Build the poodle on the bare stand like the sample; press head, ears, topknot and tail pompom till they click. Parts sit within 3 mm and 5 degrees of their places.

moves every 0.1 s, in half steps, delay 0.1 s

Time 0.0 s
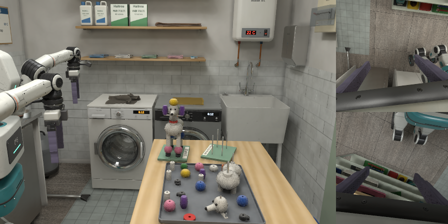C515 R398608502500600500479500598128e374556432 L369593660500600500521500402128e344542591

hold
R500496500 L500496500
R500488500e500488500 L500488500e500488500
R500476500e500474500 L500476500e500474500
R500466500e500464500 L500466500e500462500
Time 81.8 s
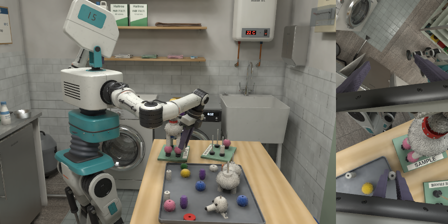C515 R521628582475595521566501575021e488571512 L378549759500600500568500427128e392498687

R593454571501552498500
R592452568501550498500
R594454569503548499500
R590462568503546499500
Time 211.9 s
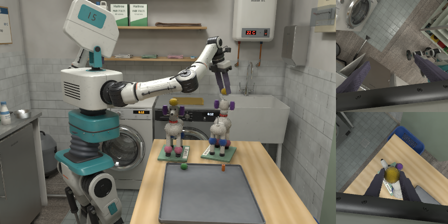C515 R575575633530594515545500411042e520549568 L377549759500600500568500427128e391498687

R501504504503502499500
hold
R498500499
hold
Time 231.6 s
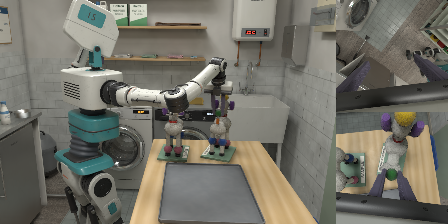C515 R562597603511594532595500468031e507563531 L377549759500600500568500427128e391498687

R500520500
R500512500
hold
R502510501
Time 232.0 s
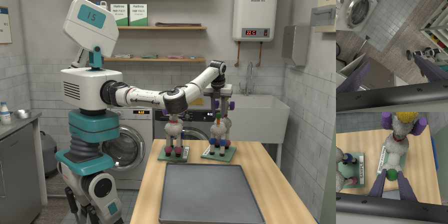C515 R562599603512594533595499468032e507564530 L377549759500600500568500427128e391498687

hold
hold
R502512501
R501518503
R503522503
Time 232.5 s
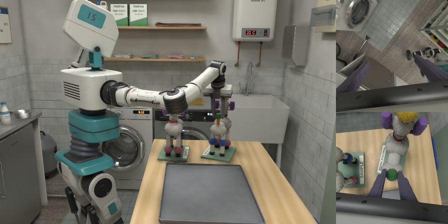C515 R562600603512594533595499468032e506564529 L377549759500600500568500427128e391498687

R503524503
R502530501
R502534501
R502536501
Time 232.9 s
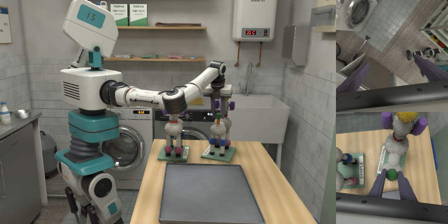C515 R562599603513593534595499468032e506564529 L377549759500600500568500427128e391498687

hold
hold
R500520500
R500508500494500505511
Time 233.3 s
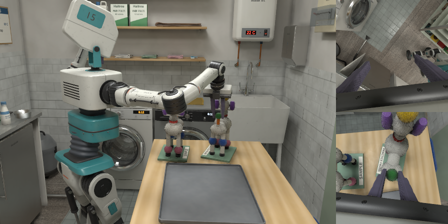C515 R562600603513593534595498468032e506564529 L377549759500600500568500427128e391498687

R500502500
hold
R500500500499500502500
hold
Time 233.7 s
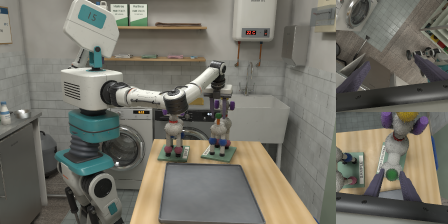C515 R562600603511594532595499468043e507564530 L377549759500600500568500427128e391498687

hold
R500494500
R500478500
R500458500500500500540
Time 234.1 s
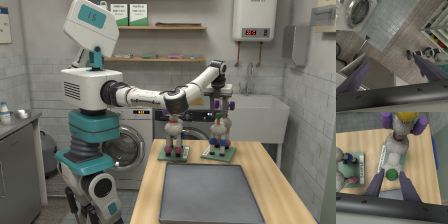C515 R562598603511594532595500468043e507563531 L377549759500600500568500427128e391498687

R494438500500500500540
R484430497500500500540
R468434494500500500540
R449442490500500500540
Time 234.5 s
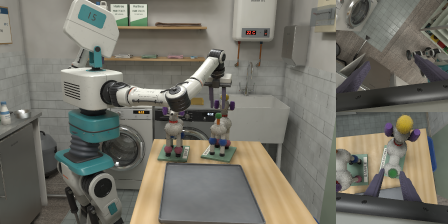C515 R558584602511594532595500468060e509561533 L377549759500600500568500427128e391498687

R431440487500500500540
R421438484499500502540
R425444485499500502540
R437454489499500502537e490486491
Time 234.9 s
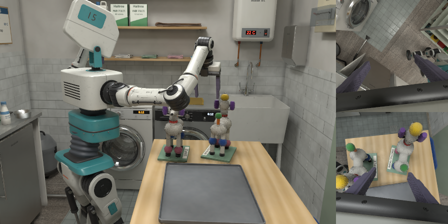C515 R543571599512594532595499467113e507559531 L377549759500600500568500427128e391498687

R452474491e492488491
R466492494e492496491
hold
R496502499
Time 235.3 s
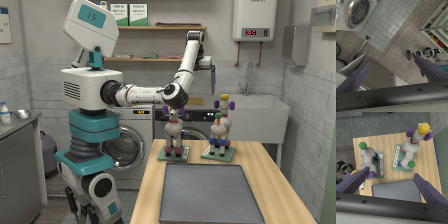C515 R535567598511594532594500467128e506558529 L377549759500600500568500427128e391498687

hold
hold
hold
hold
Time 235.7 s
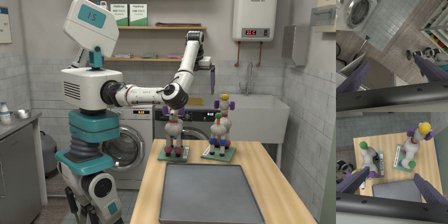C515 R535567598511594532595500467128e505558529 L377549759500600500568500427128e391498687

hold
hold
hold
hold
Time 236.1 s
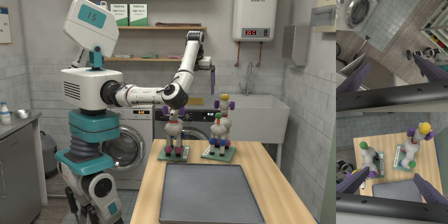C515 R535567598511594532595500467128e506558529 L377549759500600500568500427128e391498687

done
